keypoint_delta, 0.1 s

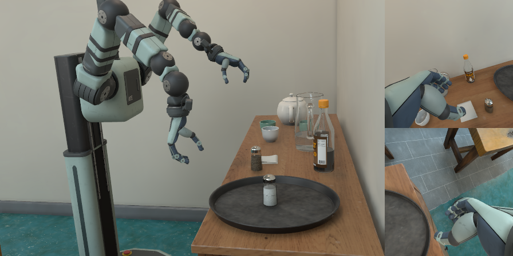R -25 346 1129, 61 79 2, -79 61 -2, 41, tips 12 12 104, 18 66 105, 3 66 105, -11 66 102. L 141 194 1500, 8 86 -50, -100 7 -5, 54, tips 12 -6 104, 18 -72 105, 3 -73 105, -11 -73 102. Camera 1295, -2 23 97, 100 8 0

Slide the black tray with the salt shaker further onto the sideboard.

R500500501497503500504497501t500500500i500500500m500500500 L500500500495500500504499501t500500500i500499500m500500500r500500500
